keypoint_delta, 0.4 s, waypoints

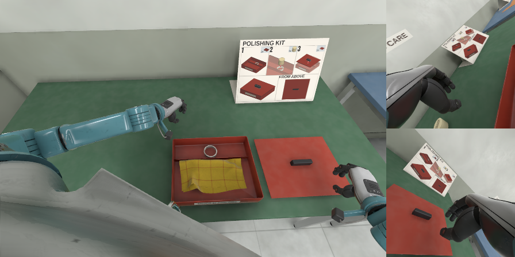R 451 533 189, 14 93 35, 36 -37 86, 28, tips 15 25 124, 24 68 125, 6 68 125. L -54 535 455, 19 94 30, -48 35 -80, 29, tips 15 -25 124, 21 -69 126, 4 -69 126. Base. Camera 675, 0 81 59, 100 0 0

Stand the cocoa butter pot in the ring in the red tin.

R500500501498502495501498503t500500500i500501500m500500500 L422527661460500379453533479t500522500i500478500m500479500 B500500500
